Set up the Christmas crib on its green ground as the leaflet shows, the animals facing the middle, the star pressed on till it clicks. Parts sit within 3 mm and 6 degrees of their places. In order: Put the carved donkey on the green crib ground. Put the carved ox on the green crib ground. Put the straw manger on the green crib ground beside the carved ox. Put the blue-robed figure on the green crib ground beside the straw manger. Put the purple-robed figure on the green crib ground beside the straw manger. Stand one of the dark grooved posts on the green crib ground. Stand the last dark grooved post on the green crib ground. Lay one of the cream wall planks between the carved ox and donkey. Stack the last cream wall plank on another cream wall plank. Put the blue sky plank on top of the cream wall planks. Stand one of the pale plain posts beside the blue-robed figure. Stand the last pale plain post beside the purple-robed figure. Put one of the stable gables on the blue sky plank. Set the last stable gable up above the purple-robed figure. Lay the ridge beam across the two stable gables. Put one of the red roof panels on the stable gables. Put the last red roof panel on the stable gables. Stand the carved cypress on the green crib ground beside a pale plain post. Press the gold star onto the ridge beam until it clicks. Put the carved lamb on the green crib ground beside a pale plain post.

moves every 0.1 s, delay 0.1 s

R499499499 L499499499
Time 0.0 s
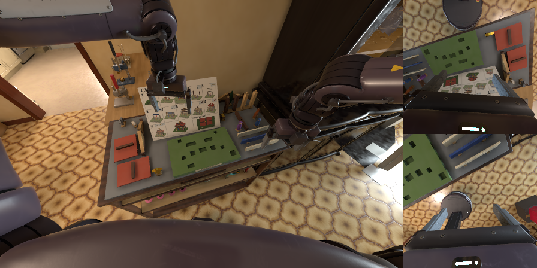C552 R572608317500600500600500494110e608504259 L472586342500600500400500506110e415511295 E504552

R500499499
R502498499
R505497499501500500500
R508496500502501499500
R512496500
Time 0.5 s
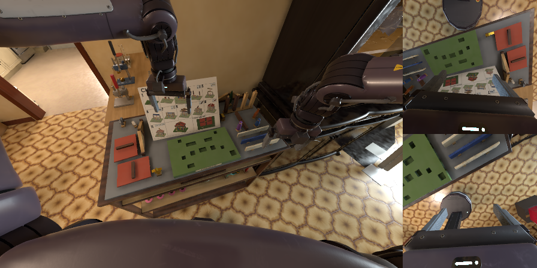C552 R573607317500600501600500494110e609504257 L472586342500600500400500506110e415511295 E504552

R515495500502501499500e501498493
R518493500503501499500e502497490
R520492499e503498489 L499500498
R523491498502501499500e504499487
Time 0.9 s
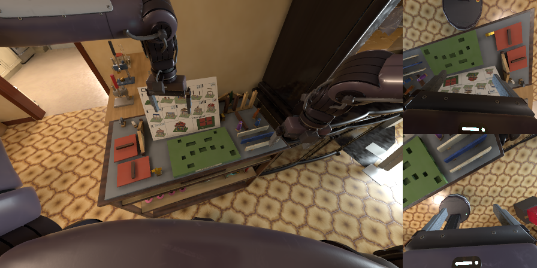C552 R580605318501600503600499492110e610504253 L472586342500600500400500506110e415511295 E504552

R525491497503501498500e506500484
R527492496504501499500e506501483
R528492494503501499500
R528492493503501499500
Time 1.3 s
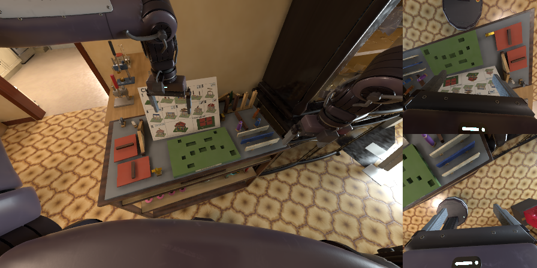C552 R593602317502600508600498491110e614505243 L472586342500600500400500506110e415511295 E504552

R528494492503501500500
R527496490503500501500e507507479
R526497488503499501500e506508479
R523499487503499501500e508512480
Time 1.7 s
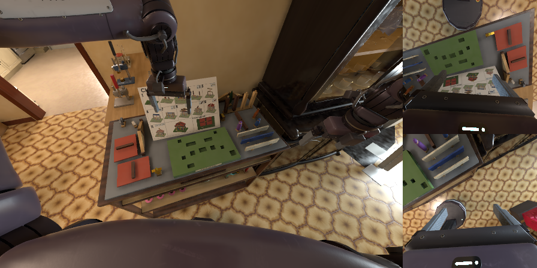C552 R605599314501599513600500490110e618509232 L472586342500600500400500506110e415511295 E504552

R520503487503498502500e509515481 L499499499
R517506487502497503500e509517482
R514508487502496503500e509520484
R510510488502494503500e509521486
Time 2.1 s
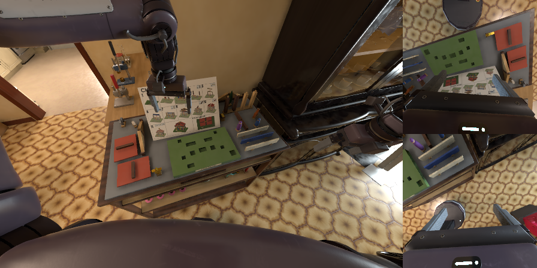C552 R614601309496598517600505494110e622516223 L472586342500600500400500506110e415511295 E504552

R505513489502493504500e510525488
R500515491502492504500e510527490
R496517493503490504500e509529494
R492517495503489504500e508529498
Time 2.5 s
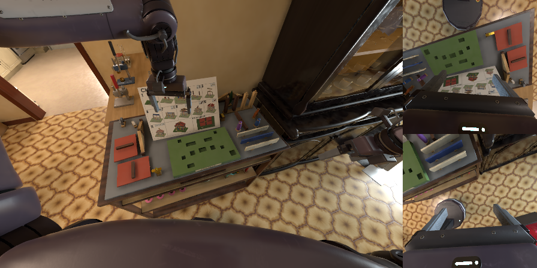C552 R616608305488597520599511507110e626527217 L472586342500600500400500506110e415511295 E504552

R488517498502487504500e508528503
R485518500502486504500e508529505
R482517502503485503500e506528509
R480515505503483502500e506526513
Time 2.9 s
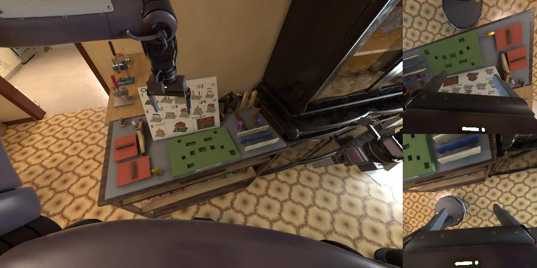C552 R612615305478596520596517524110e628536217 L472586342500600500400500506110e415511295 E504552

R479514505503482502500e505525516
R478512506503481502500e504520518
R478510506503481500500e504515519
R479509506503481499500e502513522
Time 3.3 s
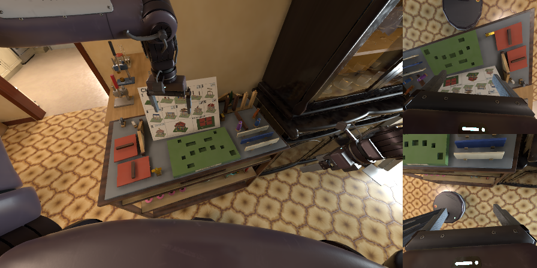C552 R602623308469594516582518554110e631548224 L472586342500600500400500506110e415511295 E504552

R480507507503480498500e502511523
R482505507503480498500
R485503506503480497500
R487501506503480496500e500501523 Le502500501
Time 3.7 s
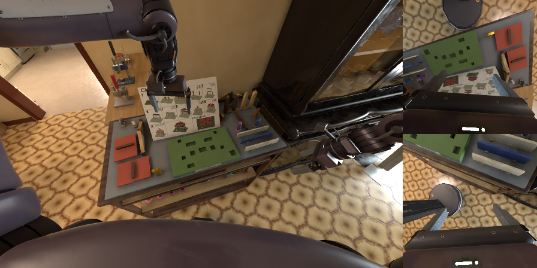C552 R594626311468594510562513577110e631551233 L472586342500600500400500506110e415511295 E504552

R490501505503481495500e499497522
R493499507503479493500e498493524 Le502499501
R496498505502482493500e498493521
R499497504502484493500e497492518 Le503500500
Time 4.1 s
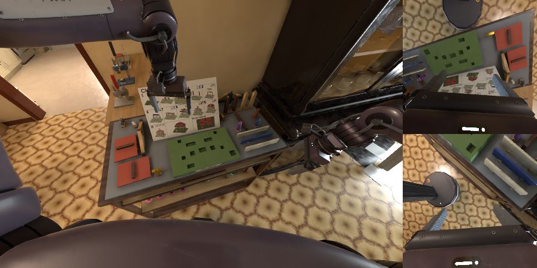C552 R591627314473596505538505593110e630550241 L472586342500600500400500506110e415511295 E504552

R501496503501485493500e497489517
R504494503501486493500e496489517
R505495502501487493500e497488513
R506495502501488493500e496488513
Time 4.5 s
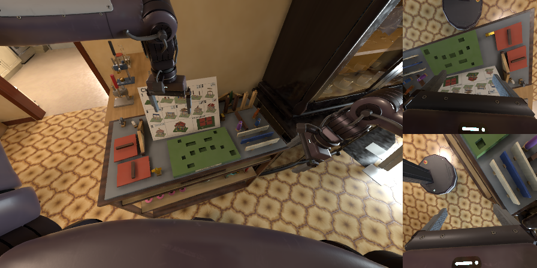C552 R592625316483598502516501599110e629545246 L472586342500600500400500506110e415510295 E504552

R507493502500489494500e496488512
R508493501500491494500e496488510
R508494501500492494500e497489508
R507494500500493495500e497490507
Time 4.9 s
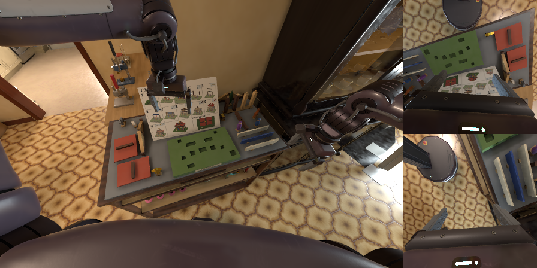C552 R596623317491600501501499600110e628541249 L472586342500600500400500506110e415510294 E504552

R507494500500494495500e497491507
R506495500500495496500e497492506
R504496500500496497500e498493504
R503496499500497498500e498495504
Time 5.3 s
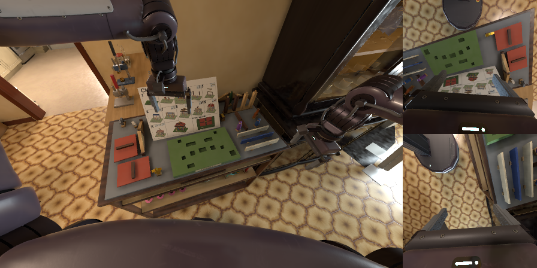C552 R599621317498600500491500600110e627537250 L472586342500600500400500506110e415510295 E504552

R501497499
R500498499500500499500
R499499499500500499500
hold
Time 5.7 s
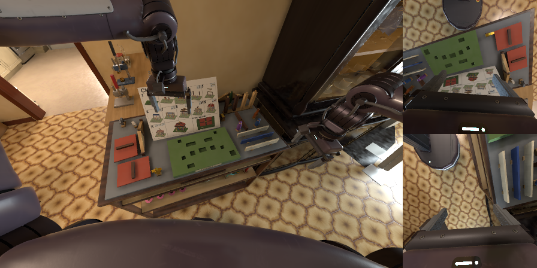C552 R600620318500600500489500599110e627537251 L472586342500600500400500506110e415510295 E504552

hold
R499499498
L495502500
L488506503501500500500e497500498
L477511508502499500460e494496493
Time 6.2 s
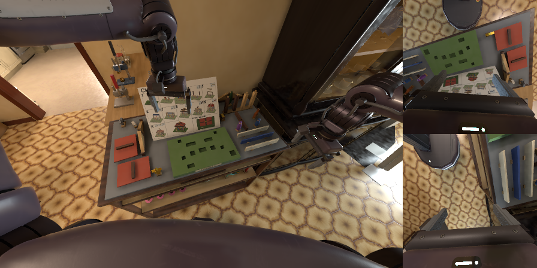C552 R600620318500600500489500599110e627537251 L471587343500600500400500506110e414510294 E504552

L466517514503498501460e489497492
L459521518505497501460e484505495
L454524520506496501500e479512496
L452526520507495501460e476519497
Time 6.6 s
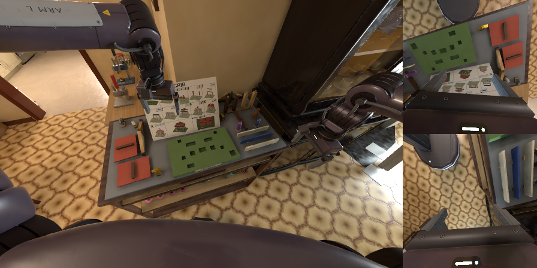C552 R600620318500600500489500599110e627537251 L456595350498600505400498503094e406512291 E504552

L451527521508495501460
L451526521509495502461
L452525521509495502500
L452525522509495501500e478529495
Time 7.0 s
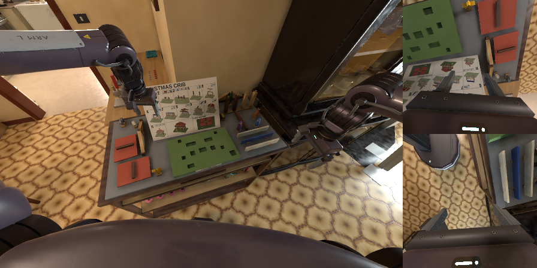C552 R600620318500600500489500599110e627537251 L435607359495598517400496495056e396521287 E504552

L452526522510494501500e476537494
L451526522510494501500e479536493
L451525522509495501500e484530493
L452525522509495501500e488528494
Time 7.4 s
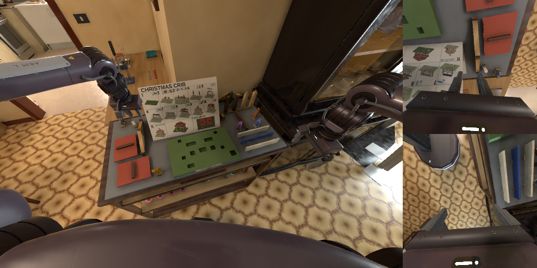C552 R600620318500600500489500599110e627537251 L416618368492596528401496487034e388532284 E504552

L453525522510495500500e491523495
L453525521509495500500
L454524521508496500500
L457522520507497500500
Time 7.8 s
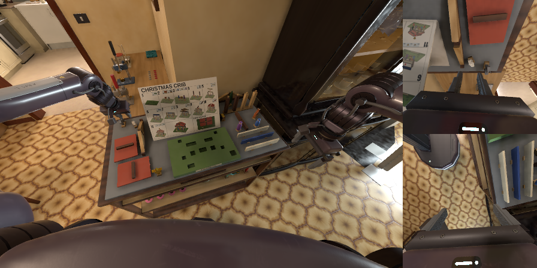C552 R600620318500600500489500599110e628537251 L394630378489591539402497479034e384543281 E504552

L463519518506497500500
L471517515505498500500
L479514512504499500500
L487511510503499500500
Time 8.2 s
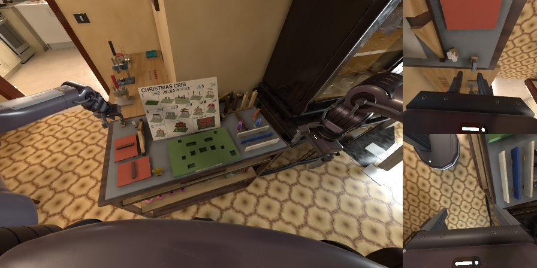C552 R601620318500600500489500599110e628537251 L376640386487588546403499474034e385550284 E504552

L494509507
L499506504
hold
hold
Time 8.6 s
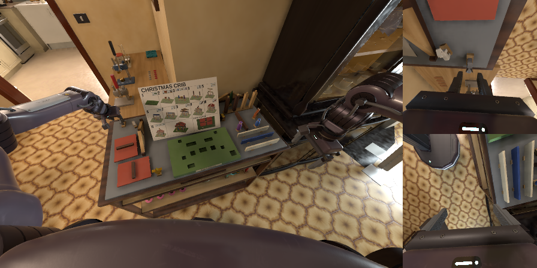C552 R600620317500600500489500599110e628537250 L373645389486587548404500473034e387552287 E504552

hold
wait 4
L501498498
hold
L500498498
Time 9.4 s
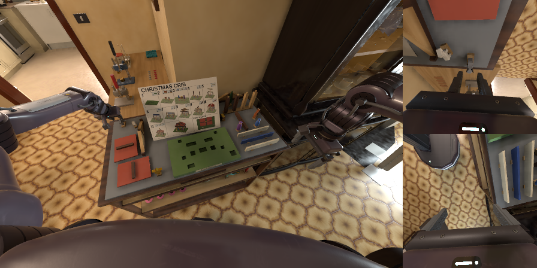C552 R600620317500600500489500599110e628537250 L373644389486587548404500473034e387552286 E504552

hold
hold
L500505502e508503508
L499512505e513506513
L497518508
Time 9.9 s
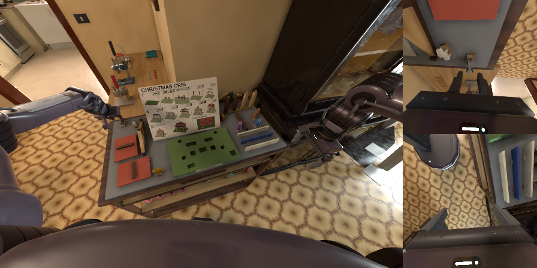C552 R600620318500600500489500599110e628537251 L373646390487587548404500473034e389553289 E504552

L496520510
L498519510501500500500
L499515508
L499510504
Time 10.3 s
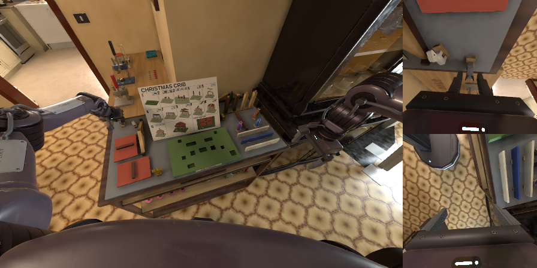C552 R600620317500600500489500599110e628537250 L372655394487587548404500473034e396560295 E504552

L499506502
hold
hold
hold
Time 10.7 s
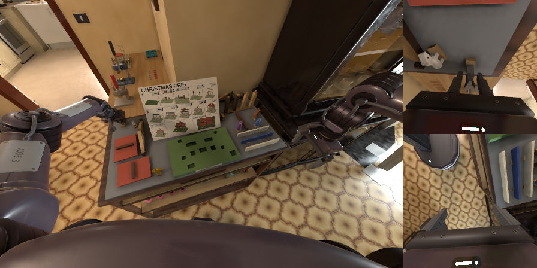C552 R600620317500600500489500599110e628537250 L371657396487586548404500473034e399563296 E504552

L500499498500500500466
hold
hold
hold
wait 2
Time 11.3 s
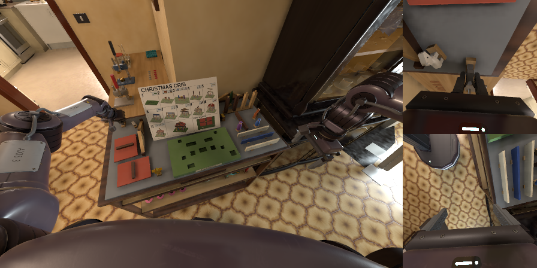C552 R600620317500600500489500599110e628537250 L371657396487587548404500473018e399563296 E504552

hold
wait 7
L500490497
L502482496
L509477493499502500500
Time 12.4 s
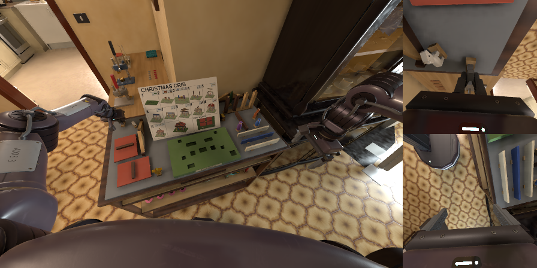C552 R600620317500600500489500599110e628537250 L371654396487586548404500473017e396560295 E504552

L519477487498505500500
L530477480497508500500e484476485
Re499499503 L540477474497511501500e484476484
L545477471496513501500
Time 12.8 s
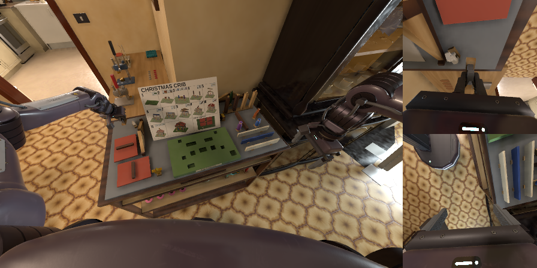C552 R601620317500600500489500599110e628537250 L384644388491588547401498485017e388549287 E504552

L547478470495515500500
L548478471495517500500e491492488
L548479472495518501500e494493491
L549482474496518500500
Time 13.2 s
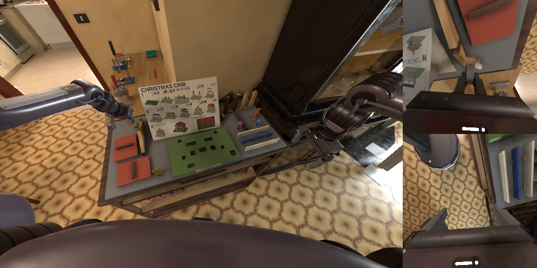C552 R600620318500600500489500599110e628536251 L405634376501591542401497510017e382544280 E504552

L551487477496519499500
L554494482496520499500
L558498486497521499500
L559504489498521499500e516497520
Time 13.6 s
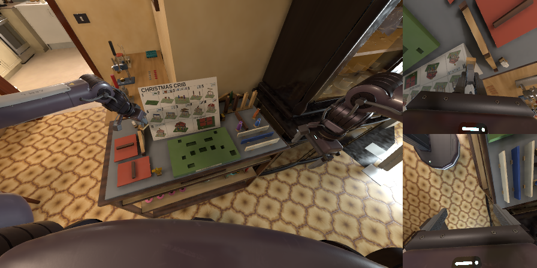C552 R600620318500600500489500599110e628536251 L429631368514593535408499539017e384543282 E504552

L560508492499521498500e521496524
L560509494500521497500
L558509494501521497500
L558510494502520497500
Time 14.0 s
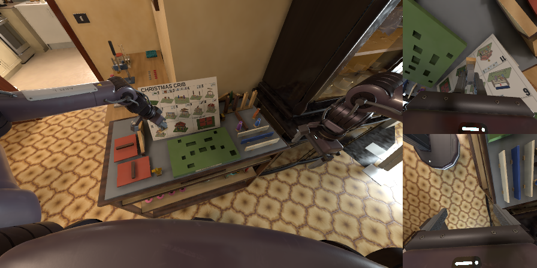C552 R600620318500600500489500599110e627536251 L455635366527592527426502567017e393543292 E504552

L558510494502520497500e527505523
L558509494502519496500e531505523
L557509494503517496500e532507521
L557508495503516496500
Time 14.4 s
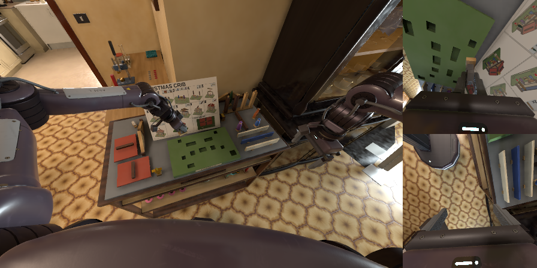C552 R600620317500600500489500599110e627536250 L479639364537590521445503584017e402544300 E504552

L554508494503514497500
L548507495503511497500
L541508495503509497500
L532509497502507498500e527508510
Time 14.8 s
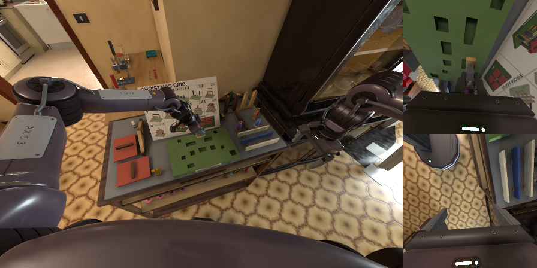C552 R600619317500600500489500599110e627536250 L504643362546587517465501594017e418550308 E504552

L522511498501505499500
L512511498
L503509498501500499500
L499504499
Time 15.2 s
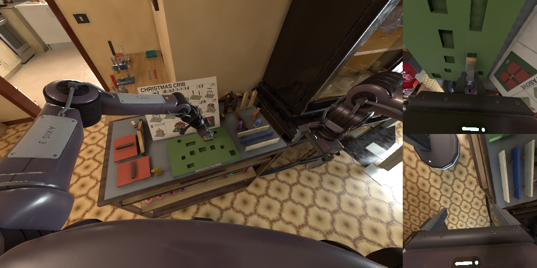C552 R600620317500600500489500599110e627536250 L511648362548587516469500595017e424553310 E504552

hold
L498499499
hold
hold
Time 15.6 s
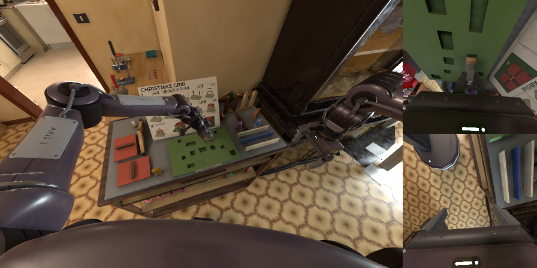C552 R600619317500600500489500599110e627536250 L511649362548586516469500595017e424553310 E504552

hold
hold
L497499499
hold
hold
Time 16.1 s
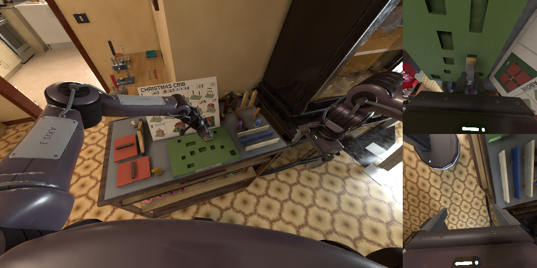C552 R600620317500600500489500599110e627536250 L510649362548586516469500595017e423553310 E504552

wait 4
L499500500
L499501500
L500502500
L500502500501500500500
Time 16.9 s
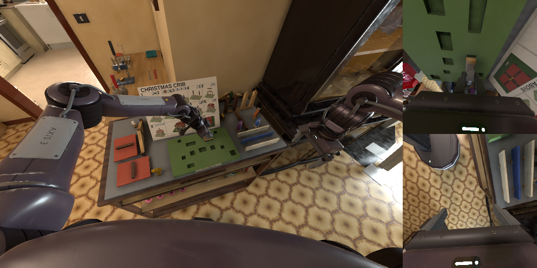C552 R600620317500600500489500599110e627536250 L510649363548586516469500595017e424554310 E504552

L499503500
L499504499
L499504499
L499504498
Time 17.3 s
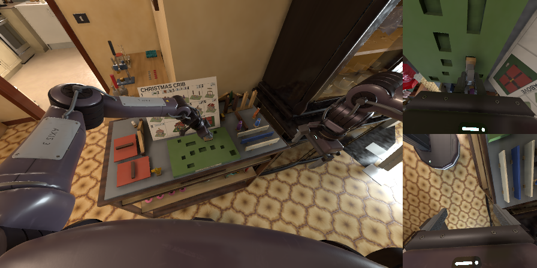C552 R600620317500600500489500599110e627536250 L511651363548586516469499595017e424555310 E504552

L499504499
L499506499
L499508499
L500507500
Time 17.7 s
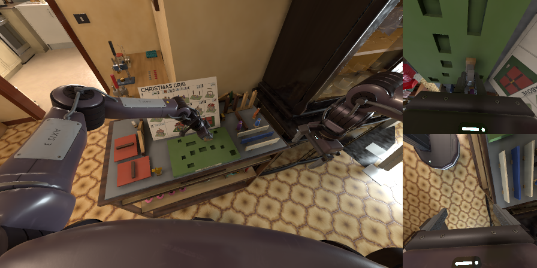C552 R600619318500600500489500599110e627536251 L511653363548586516469499595017e425556311 E504552

L499502500
hold
hold
L499501499
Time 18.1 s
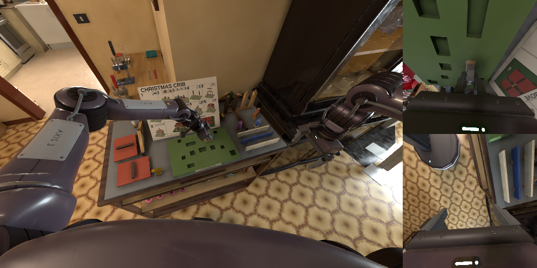C552 R600619318500600500489500599110e627536251 L511654363548586516469499595017e425557311 E504552

hold
L499499499
hold
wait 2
L499499499500500500515
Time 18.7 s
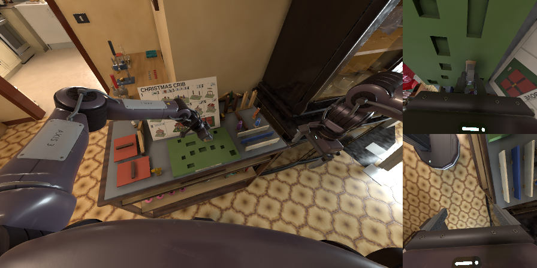C552 R600620317500600500489500599110e627536250 L511654363548586516469499595017e425556310 E504552

L499499499500500500507
hold
hold
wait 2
L497497499
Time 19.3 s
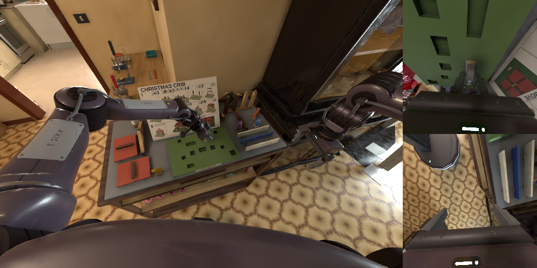C552 R600620317500600500489500599110e627536250 L511654363548586516469499595024e425556310 E504552

L494492497
L490484496
L486475495
L485469495
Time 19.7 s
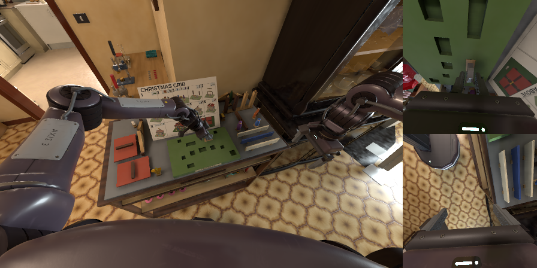C552 R600620317500600500489500599110e627536250 L508649362548586516469499595024e420552309 E504552

L489467496
L493468497e494481497
L497473498
L499479498
